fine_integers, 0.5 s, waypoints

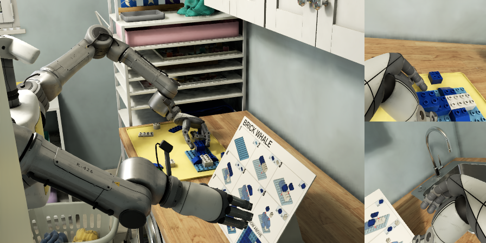R 537 -513 244, 67 47 -57, 57 -82 0, 49, tips 13 18 134, 25 83 135, 7 84 136, -11 84 131. L 680 237 52, 2 -70 -71, -100 -4 1, 27, tips 14 -21 134, 16 -80 136, 7 -48 74, -11 -43 67. Base. Camera 220 -1362 796, 22 90 -36, 97 -25 -4
53692,-51302,24444,-24436,-7745,-12788,4946,1321,1795,13418,2461,8320,13533,657,8402,13580,-1121,8432,13140,67992,23700,5172,18028,-17279,7367,2672,1373,-2094,13380,1616,-8021,13552,687,-4752,7440,-1056,-4344,6744,0,0,0

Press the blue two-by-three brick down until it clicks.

53693,-51364,24413,-24440,-7749,-12787,4925,1310,1831,13418,2459,8337,13535,687,8414,13529,-1127,8484,13135,68086,23699,6218,18027,-17279,7368,2735,1364,-2102,13381,1618,-8079,13548,689,-4718,8009,-1056,-4368,7058,-1,26,1
